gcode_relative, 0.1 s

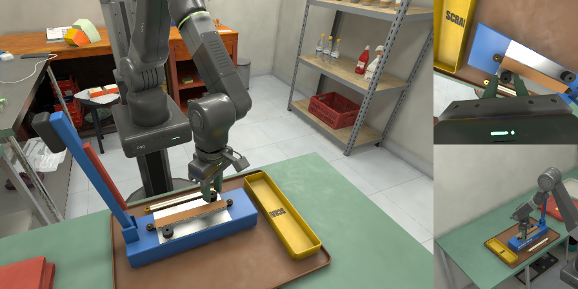R 526 45 96, 1 0 -100, 43 -90 0, 34. Base. Camera 928 -133 573, -73 35 -59, 44 90 -1

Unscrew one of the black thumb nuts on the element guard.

G91 G1 X0.0 Y0.0 Z0.0 A0.0 B0.0 C2.6 S19.7
